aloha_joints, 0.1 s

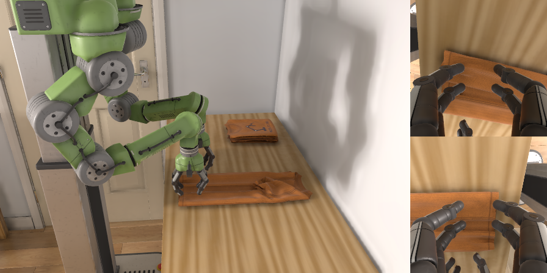R joints -30 -57 69 91 138 126 -13, 284 -67 843, 0 5 -100, -100 1 0, 44, tips 18 -30 147, 18 30 146, -18 30 146, -18 -30 147. L joints -26 -45 60 92 51 -134 -91, 318 76 842, 1 -3 -100, 97 23 1, 44, tips 18 30 146, 18 -30 147, -18 -30 147, -18 30 147. Torso joints 725. Base. Camera 263 -1036 1554, 7 88 -46, 100 -8 0
[-0.456, -0.788, 1.047, 1.607, 0.882, -2.333, -1.589, 0.35, 0.018, 0.030, 0.146, 0.018, -0.030, 0.147, -0.018, -0.030, 0.147, -0.018, 0.030, 0.147, -0.524, -0.996, 1.209, 1.580, 2.408, 2.207, -0.235, 0.35, 0.018, -0.030, 0.147, 0.018, 0.030, 0.146, -0.018, 0.030, 0.146, -0.018, -0.030, 0.147, 0.725, 0.000, 0.000, 0.000]

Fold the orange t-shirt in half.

[-0.474, -0.801, 1.024, 1.628, 0.884, -2.315, -1.641, 0.35, 0.018, 0.030, 0.146, 0.018, -0.030, 0.147, -0.018, -0.030, 0.147, -0.018, 0.030, 0.147, -0.529, -0.988, 1.188, 1.581, 2.423, 2.179, -0.232, 0.35, 0.018, -0.030, 0.147, 0.018, 0.030, 0.146, -0.018, 0.030, 0.146, -0.018, -0.030, 0.147, 0.725, 0.000, 0.000, 0.000]
